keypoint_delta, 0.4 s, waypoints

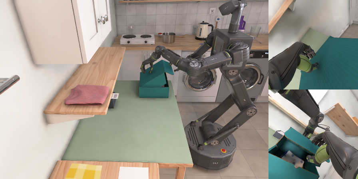R 301 594 1340, -79 61 5, -61 -79 3, 50, tips 15 14 124, 21 79 125, 4 79 125, -13 80 121, -27 82 109. L 94 631 1354, 0 100 -1, 93 0 -38, 26, tips 15 -27 124, 21 -68 125, 4 -67 125, -12 -68 121, -28 -70 109. Base. Camera 1625, -1 51 86, 100 3 0

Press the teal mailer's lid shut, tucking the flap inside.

R500509500502504499496497499t500500500i500500500m500500500r500500500l500499500 L501500499505500499497501502t501504501i500499500m500500500r500500500l500499500 B500500500
